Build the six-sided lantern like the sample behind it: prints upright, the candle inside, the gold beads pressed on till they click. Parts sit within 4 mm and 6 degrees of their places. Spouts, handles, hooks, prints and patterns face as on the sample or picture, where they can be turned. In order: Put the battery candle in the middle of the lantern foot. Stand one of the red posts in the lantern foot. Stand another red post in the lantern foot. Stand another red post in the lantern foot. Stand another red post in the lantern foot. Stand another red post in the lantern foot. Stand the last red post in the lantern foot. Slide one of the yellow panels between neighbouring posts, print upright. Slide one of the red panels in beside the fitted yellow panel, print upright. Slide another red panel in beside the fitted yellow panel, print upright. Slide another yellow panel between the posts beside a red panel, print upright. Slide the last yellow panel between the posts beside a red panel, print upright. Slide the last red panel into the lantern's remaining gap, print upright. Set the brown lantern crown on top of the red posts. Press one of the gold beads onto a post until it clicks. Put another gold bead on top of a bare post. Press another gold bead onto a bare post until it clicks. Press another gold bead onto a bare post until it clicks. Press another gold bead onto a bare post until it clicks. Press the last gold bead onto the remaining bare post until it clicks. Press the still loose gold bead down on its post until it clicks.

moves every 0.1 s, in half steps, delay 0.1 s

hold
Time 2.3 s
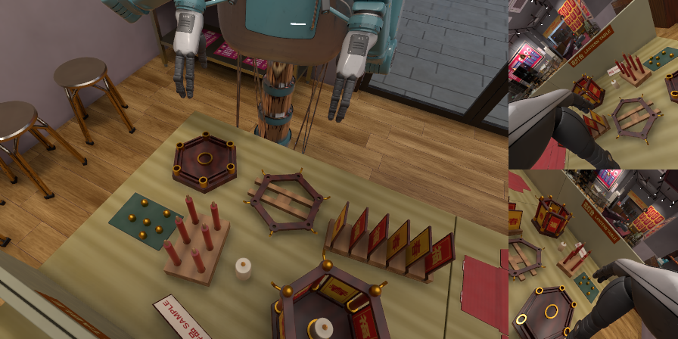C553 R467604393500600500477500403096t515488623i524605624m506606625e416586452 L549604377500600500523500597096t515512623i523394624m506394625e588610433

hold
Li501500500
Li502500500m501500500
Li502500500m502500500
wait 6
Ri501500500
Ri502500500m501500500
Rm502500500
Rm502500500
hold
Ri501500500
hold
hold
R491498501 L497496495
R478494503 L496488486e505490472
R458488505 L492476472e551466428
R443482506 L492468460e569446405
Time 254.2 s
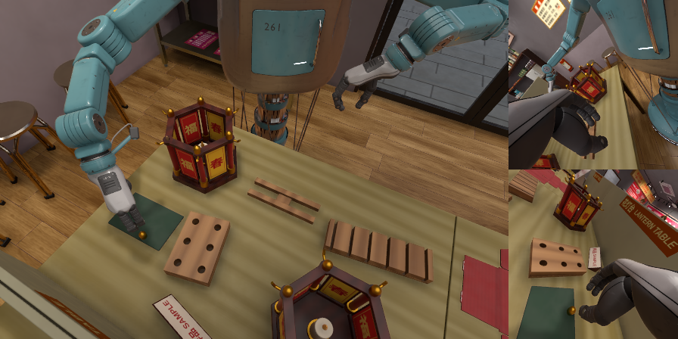C553 R433655325500600500545500411028t515525624i524568625m507569626e412599416 L565620392500600500600500505030t515475625i524431625m507431625e648578430

R499522497
R500508500
hold
hold
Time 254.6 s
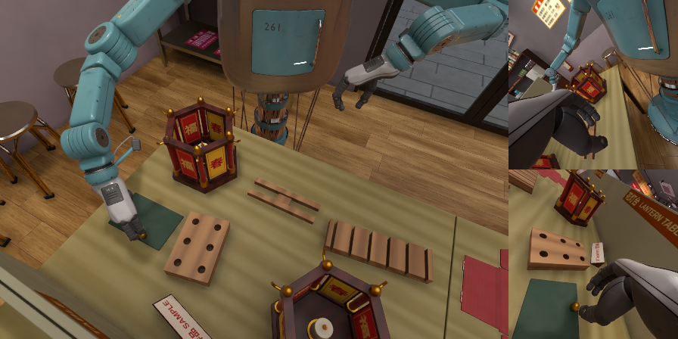C553 R433659324500600500545500411028t515525624i524568625m507569626e413600415 L565620392500600500600500505030t515475625i524431625m507431625e648578430

hold
R499512497
R497528497502500501500
R499544497
R499550497
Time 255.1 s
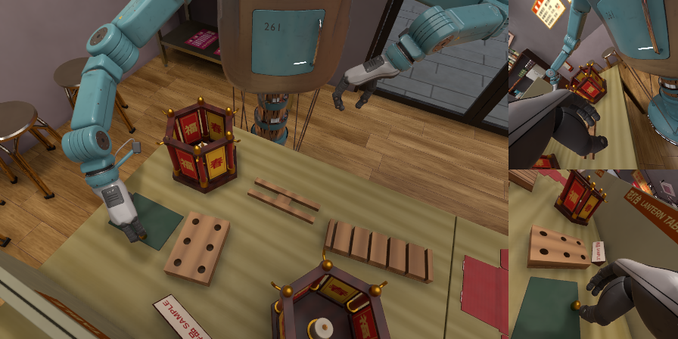C553 R433663324500600501545500411028t515525624i524568625m507569626e415602414 L565620392500600500600500505030t515475625i524431625m507431625e648578430

R498544499
R500532500
R502518501
hold
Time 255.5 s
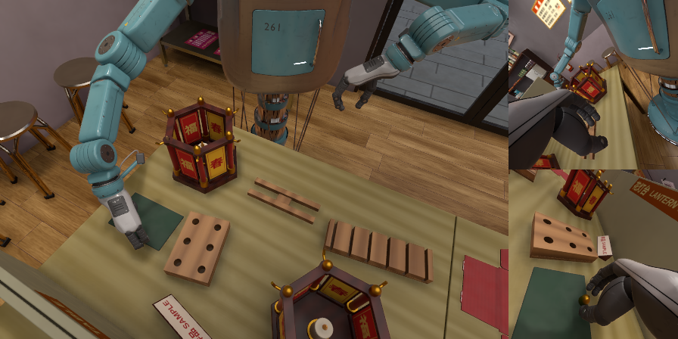C553 R433671324500600501545501411028t515525624i524568625m507569626e419605413 L565620392500600500600500505030t515475625i524431625m507431625e648578430

hold
R498500499
hold
hold
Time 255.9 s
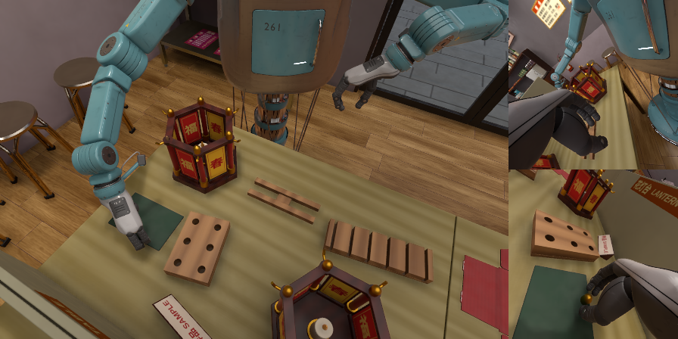C553 R432672324500600501545501411028t515525624i524568625m507569626e419605413 L565620392500600500600500505030t515475625i524431625m507431625e648578430

hold
Rt500505500i500496500m499494499
hold
Ri500496500m500495500
Rt500504500i500496500m500496500
Ri500496500m500496500
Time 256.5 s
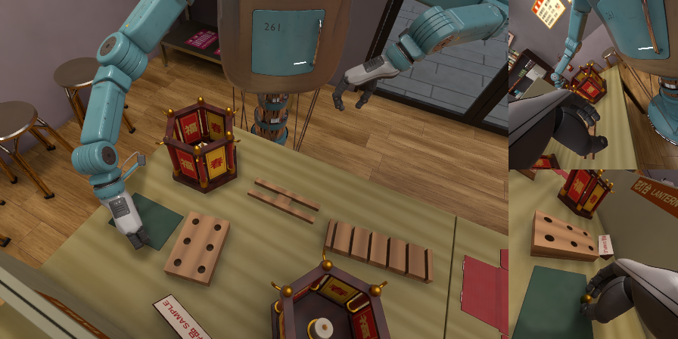C553 R432672324500600501545501411019t515530624i524564625m506563625e419605413 L565620392500600500600500505030t515475625i524431625m507431625e648578430

Rt500504500i500496500m500495500
Rt500504500i500496500m500496500
Rt500499500i500501500m500498500
Rt500503499i500499500m500499499
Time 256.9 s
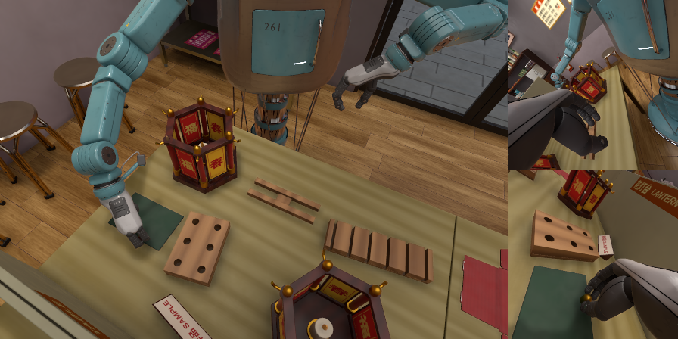C553 R432671324500600500545501411013t515532625i524561625m506559626e419605413 L565620392500600500600500505030t515475625i524431625m507431625e648578430

Rt500507498i500498499m500498499
R500492500t500505498i500498499m500499499
R500476500t500505499m500498499
R501454504t500504499i499498500
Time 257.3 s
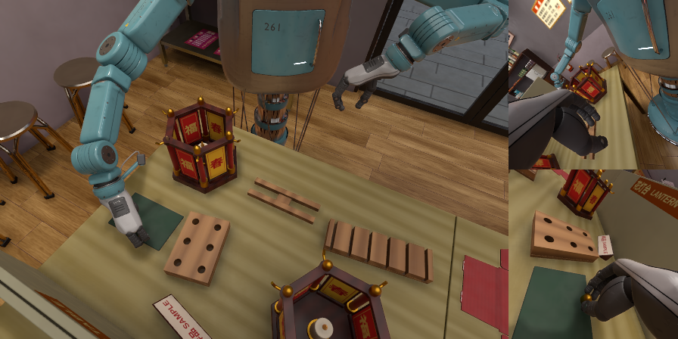C553 R432669324500600500545501411012t515533624i524561625m506559625e418604413 L565620392500600500600500505030t515475625i524431625m507431625e648578430

R504436512e461470517
R507426523500498500500m500497499
R513424538501490498500t500505499i500497499
R518426554501484498500t500506499
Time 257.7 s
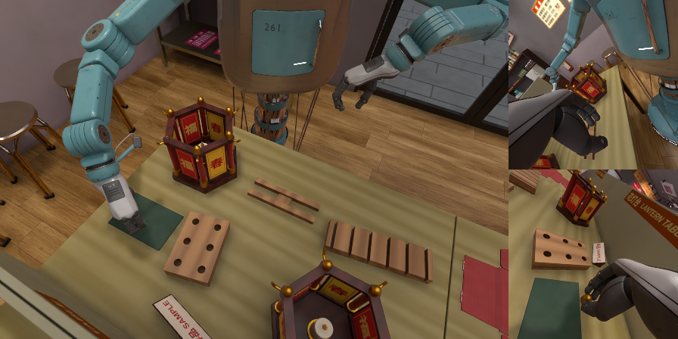C553 R434654329500600500548500412012t515533624i524561626m507559625e409598419 L565620392500600500600500505030t515475625i524431625m507431625e648578430

R522430568500480500500i500497499m500497499
R523432577500478500500
R524434582501478498500t501506498
R525434582503478499500
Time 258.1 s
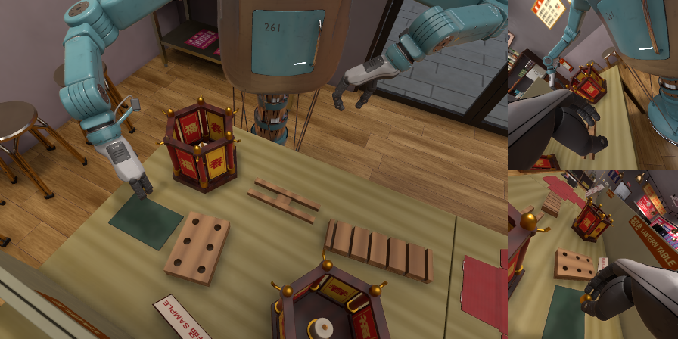C553 R439640345499600500560500420011t515533624i524560625m507559625e398589430 L565620392500600500600500505030t515475625i524431625m507431625e648578430

R526434580503478499500
R526434580503478499500
R526434580501478498500
R524442575501480498500
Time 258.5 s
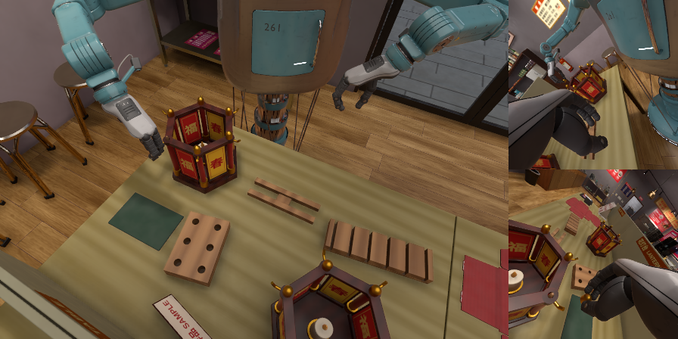C553 R444626362499600500572501431011t516533624i524560625m507559625e392578440 L565620392500600500600500505030t515475625i524431625m507431625e648578430

R520460566501482498500
R514486547501486498500
R508514526
R503524509
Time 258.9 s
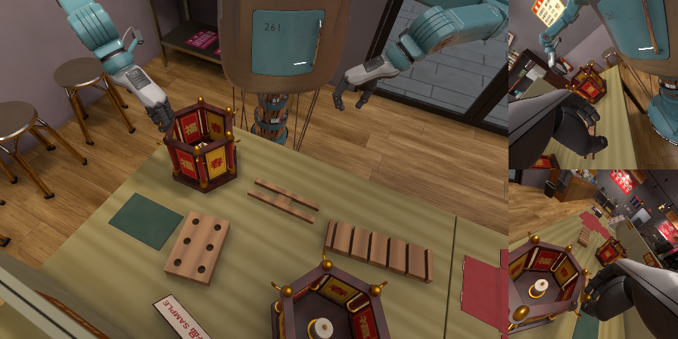C553 R447622373500600500579500438011t516533624i524560625m507559625e390571446 L565620392500600500600500505030t515475625i524431625m507431625e648578430

R501516503
hold
hold
hold
hold
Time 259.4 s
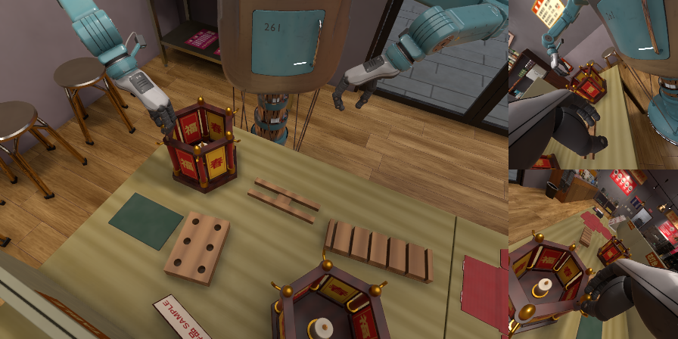C553 R447624373500600500579500438011t516533624i524560625m507559625e390571446 L565620392500600500600500505030t515475625i524431625m507431625e648578430

R501508498
R501514496
R499518496
R499520497
R500520500
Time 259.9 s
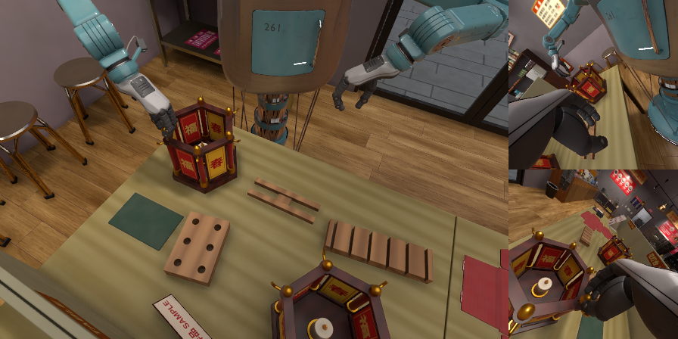C553 R448627372500600500578500438011t516533624i524560625m507559625e390572446 L565620392500600500600500505030t515475625i524431625m507431625e648578430

R500516500
R500510500
hold
hold
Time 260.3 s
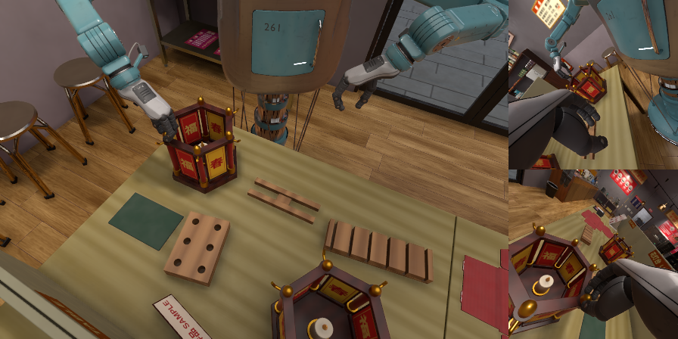C553 R447630372500600500578500438011t516533624i524560625m507559625e390573446 L565620392500600500600500505030t515475625i524431625m507431625e648578430

hold
Rt501511497i499495498m499494497
R500504500t502517495i498492497m499491496
R500510500t502518494i498492497
R497516501i498492497
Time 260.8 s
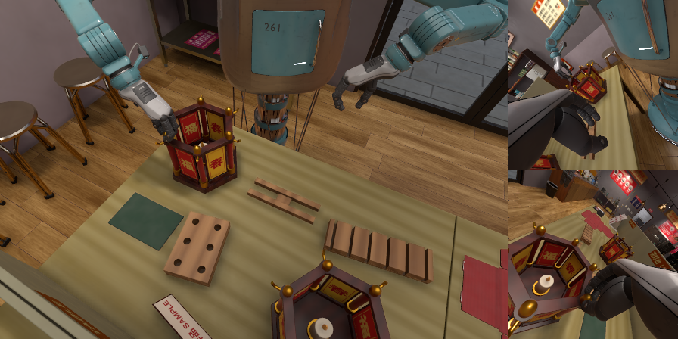C553 R448631372500600500578500438009t516534624i524560625m506557625e390573446 L565620392500600500600500505030t515475625i524431625m507431625e648578430

R497522501i499491497
R497526501
R497526503
hold
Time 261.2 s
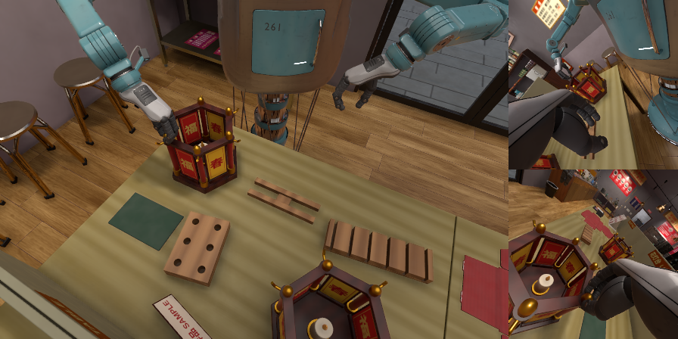C553 R448632372501600499578499438008t516535624i524560625m506557624e390573446 L565620392500600500600500505030t515475625i524431625m507431625e648578430

hold
hold
R497514501t500508498i499496499m500496499
R500506500t500500501i500499500m500499500
R501504498t500499500i500501500m500501500
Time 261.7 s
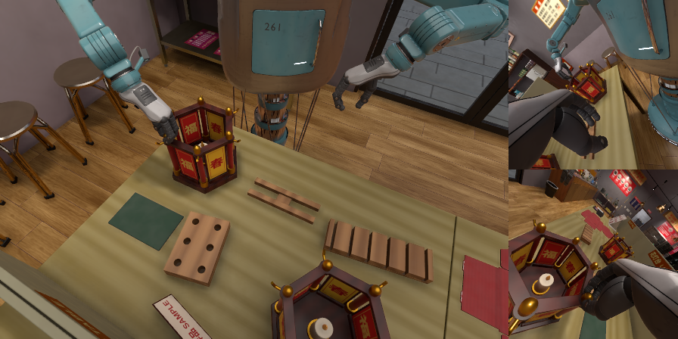C553 R447631372500600499578499438009t516534624i525560625m506557625e390573445 L565620392500600500600500505030t515475625i524431625m507431625e648578430

R500502500t500499500i500502500m500502500
R500498500t500499499i500503500m500503500
R500494500t500498499i500503500m500503500
R500480500t500495500i500506500m500508500
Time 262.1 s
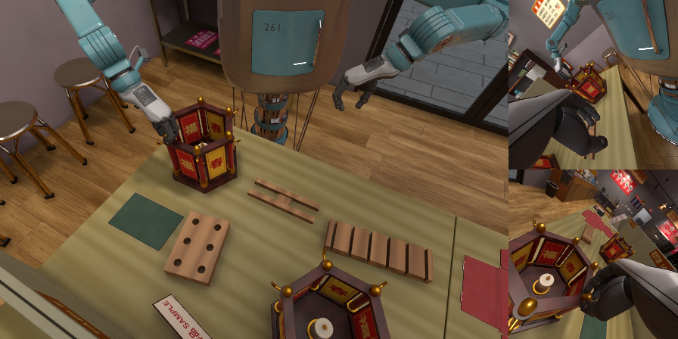C553 R447631372500600500578500438014t516532624i525563625m506560624e390573445 L565620392500600500600500505030t515475625i524431625m507431625e648578430

R500464500i499504500
R500438500m500505501
R497416501t500498500
R497406501
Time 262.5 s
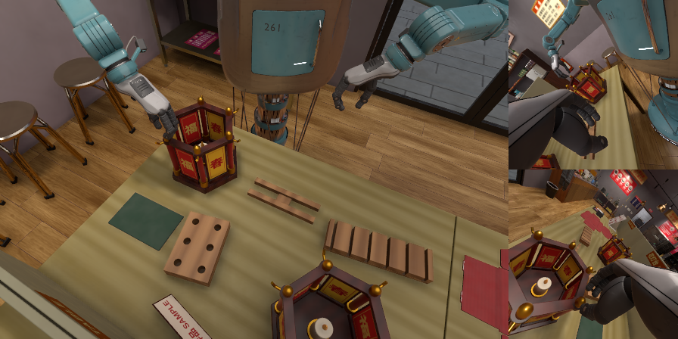C553 R447621372500600500579500438024t515528624i524567625m506567625e390570446 L565620392500600500600500505030t515475625i524431625m507431625e648578430

R499410502
R500430500
R498454499
R498478499
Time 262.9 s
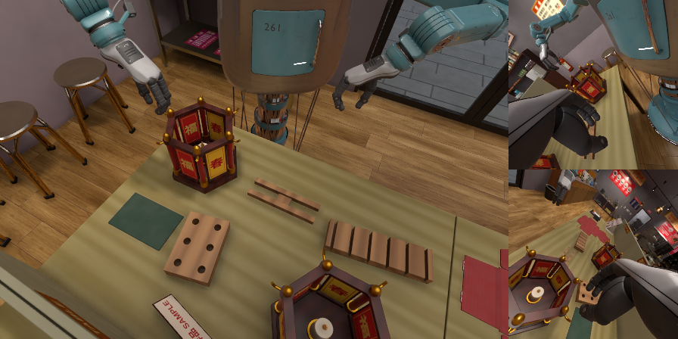C553 R447604372500600500579500438025t515527624i524567625m506567625e390570445 L565620392500600500600500505030t515475625i524431625m507431625e648578430

hold
hold
hold
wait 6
R505504510500488500500t500501500i500499500m500498500
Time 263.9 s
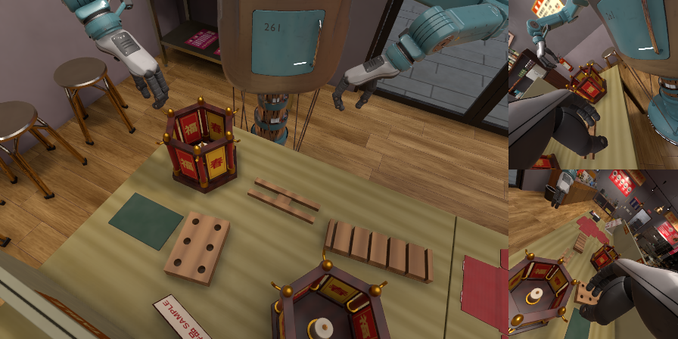C553 R447603372500600500579500438025t515527624i524567625m506567625e390570444 L565620392500600500600500505030t515475625i524431625m507431625e648578430

R511510518500478500500t500504500i500496500m500495500
R515516526500470500500m500495500
R515518530500466500500t500504500i500496500
R515516530500464500500t500501500i500501500
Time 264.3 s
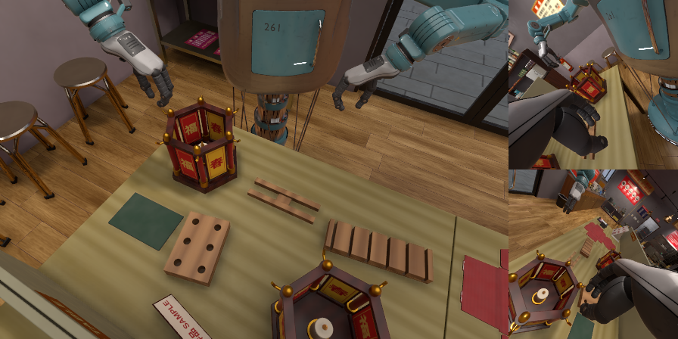C553 R449605377500600500588500452018t516530624i524564625m506563625e390570445 L565620392500600500600500505030t515475625i524431625m507431625e648578430

R515516530502464501500t500506498i499498499m500496498
R515518530502464501500t500499500i500500501m500499500
R515518530500464500500t500505499i500497500m500497499
R515518530500464500500t501510497i500495498m500496498
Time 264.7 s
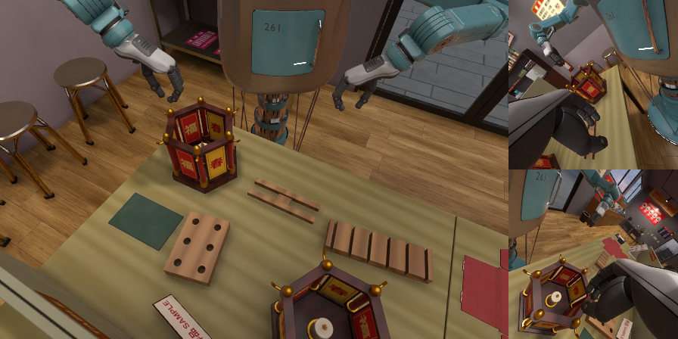C553 R452609383500600500597500478014t516533623i523563625m506560625e390572444 L565620392500600500600500505030t515475625i524431625m507431625e648578430

R517518533500464500500t500499501i500499500m500501501
R517518531500464500500t500499500i500499500m500501500e504508489
R515516530500464500500t500503500i500497500m500498500
R515516530500466500500t499497501i500501500m500502500
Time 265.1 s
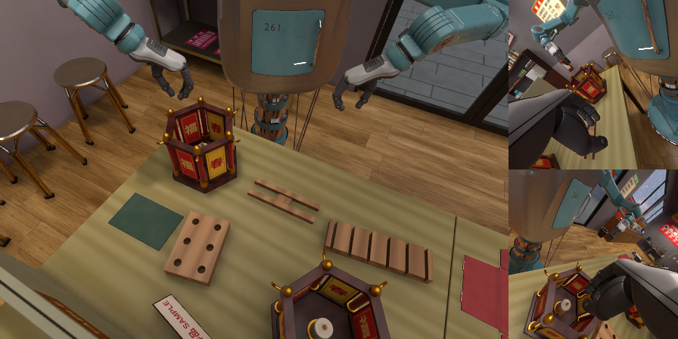C553 R456612390500600500600500504009t516536623i524560625m506559624e391574442 L565620392500600500600500505030t515475625i524431625m507431625e648577430

R517518531502466501500i500502501m500503501
R515518530502464501500
R515518530500464500500
R515518532500464500500
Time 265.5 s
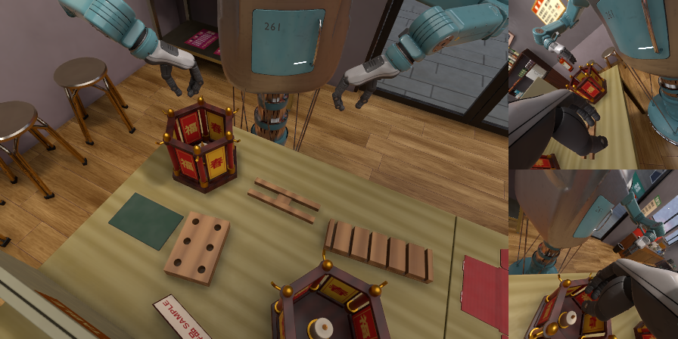C553 R459616397499600500595501530013t515533624i524561626m506561625e392578439 L565620392500600500600500505030t515475625i524431625m507431625e648578430

R517516533500464500500
R515516530502464501500
R516518528502466501500
R515516526500470500500
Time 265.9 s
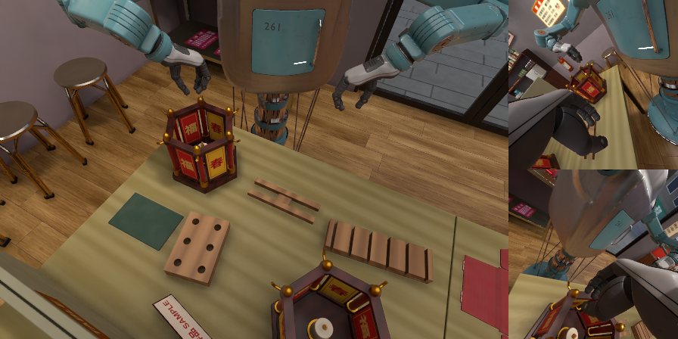C553 R463620403499600500584500555013t515533624i524561626m506561625e395583434 L565620392500600500600500505030t515475625i524431625m507431625e648578430

R511512523500474500500
R506506513500484500500
R503502503
hold
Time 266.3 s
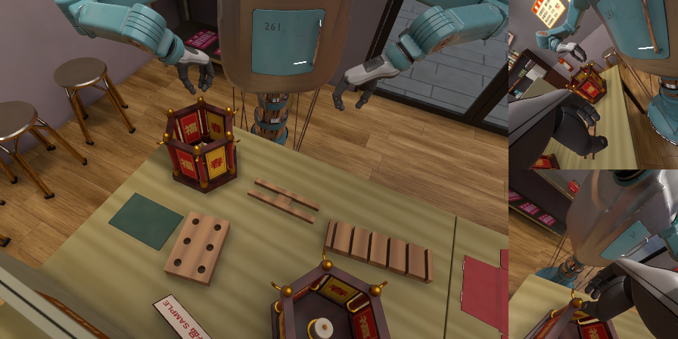C553 R465622407499600500574501567013t515533624i524561626m506561625e396585432 L565620392500600500600500505030t515475625i524431625m507431625e648578430

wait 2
R500500500t500504500i500494500m500496500
hold
Rt500504500i500494499m500495500
Rt500504500i500494499m500495500
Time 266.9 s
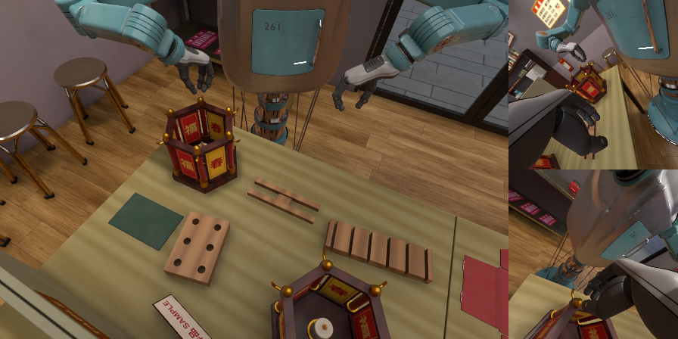C553 R465622407499600500574501567005t515536624i524556626m506557625e396585432 L565620392500600500600500505030t515475625i524431625m507431625e648578430

Rt500504500i500495500m500495500
Rt500504500m500495500
Rt500504500m500496500
Rt500501499i500498499m500499499
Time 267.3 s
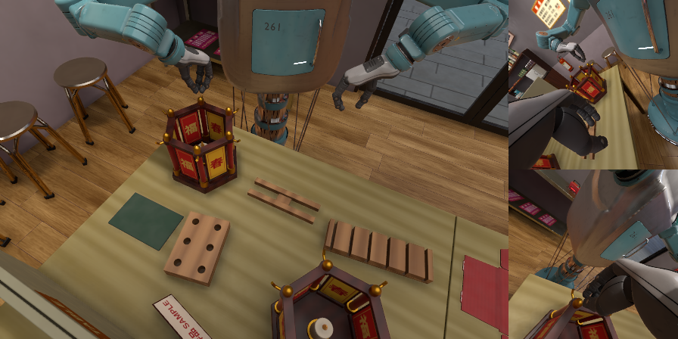C553 R465622407499600500574501567000t515540624i524551626m506552625e396585432 L565620392500600500600500505030t515475625i524431625m507431625e648578430

R500506500t501510497i499494498m500495498
R500516500t502519492i497490496m499491495
R497524501501500498500t502520492i497490496m499491495
R497528501t501511496i498494498m500495498
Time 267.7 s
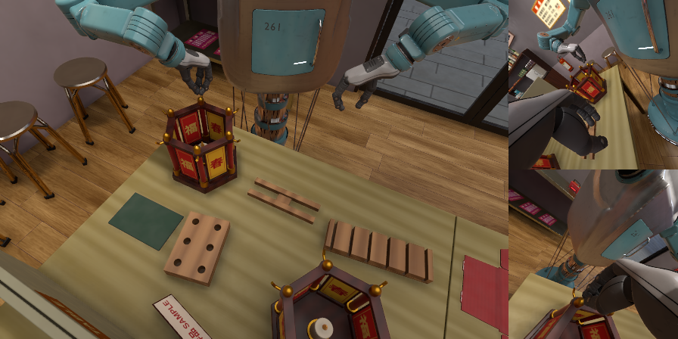C553 R464625407500600500574500567000t515544623i524549625m506549624e396586433 L565620392500600500600500505030t515475625i524431625m507431625e648578430

R498528499t501502499i499498499m501500500
R501524498t500499500i500499500m500501501
R499522497
R496528499t500505498i499496499m500501501
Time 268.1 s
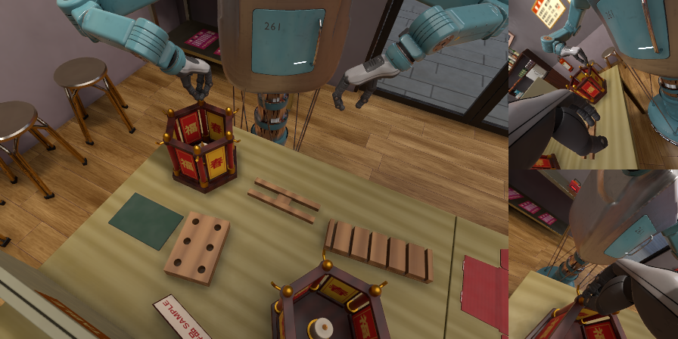C553 R465629407501600500574500567000t515541624i525551626m506547623e396587434 L565620392500600500600500505030t515475625i524431625m507431625e648577430

R496528499
Rm501502502
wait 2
R498514499t500505499i498497499m500503503
R500504500t499499500i499503500m501508503e499496497
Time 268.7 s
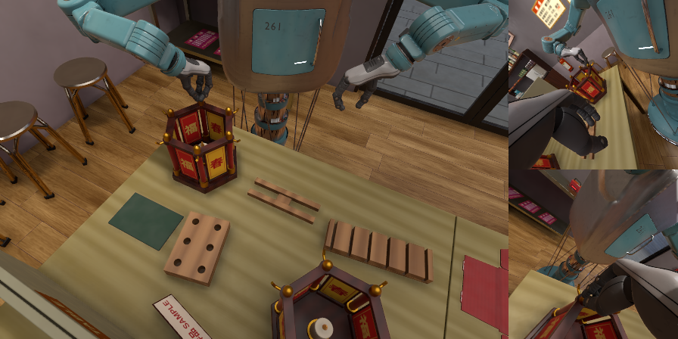C553 R464629407501600500574500567000t516541624i525551626m506546622e396587434 L565620392500600500600500505030t515475625i524431625m507431625e648578430

R500498500t499493500i499507500m501513503
R500494500t499491500i500509500
R499492502t499493501i500509498m500514503
R502488501i500508498m500512503
